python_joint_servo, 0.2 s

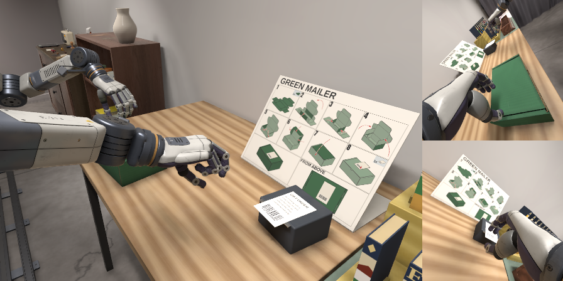R joints 32 92 -58 116 1 -40 97, 528 -499 956, 44 -16 -89, 85 -26 46, 30, tips 15 26 124, 23 71 125, 6 71 125, -10 40 65, -22 39 59. L joints 42 25 -41 99 71 -70 -28, 536 13 939, 5 -20 -98, -27 94 -21, 53, tips 15 -10 125, 21 -78 126, 4 -77 125, -13 -83 122, -28 -104 102. Torso joints 713. Base. Camera 209 -900 1293, 56 70 -44, 78 -63 0
right.servo_j([0.561, 1.608, -1.016, 2.017, 0.023, -0.702, 1.691])
right.gripper.move(0.030)
right.move_thumb(0.015, 0.026, 0.124)
right.move_index(0.023, 0.071, 0.125)
right.move_middle(0.006, 0.071, 0.125)
right.move_ring(-0.010, 0.040, 0.065)
right.move_little(-0.022, 0.039, 0.059)
left.servo_j([0.738, 0.436, -0.715, 1.725, 1.235, -1.222, -0.485])
left.gripper.move(0.053)
left.move_thumb(0.015, -0.010, 0.125)
left.move_index(0.021, -0.078, 0.126)
left.move_middle(0.004, -0.077, 0.125)
left.move_ring(-0.013, -0.083, 0.122)
left.move_little(-0.028, -0.104, 0.102)
torso.move(0.713)
base.move(0.000, 0.000, 0.000)

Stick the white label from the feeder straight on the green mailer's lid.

right.servo_j([0.544, 1.609, -1.051, 1.915, -0.210, -0.667, 1.914])
right.gripper.move(0.035)
right.move_thumb(0.015, 0.022, 0.125)
right.move_index(0.023, 0.072, 0.125)
right.move_middle(0.006, 0.072, 0.125)
right.move_ring(-0.010, 0.041, 0.065)
right.move_little(-0.021, 0.039, 0.059)
left.servo_j([0.739, 0.436, -0.715, 1.724, 1.235, -1.222, -0.486])
left.gripper.move(0.051)
left.move_thumb(0.015, -0.007, 0.124)
left.move_index(0.021, -0.073, 0.126)
left.move_middle(0.004, -0.072, 0.125)
left.move_ring(-0.013, -0.078, 0.122)
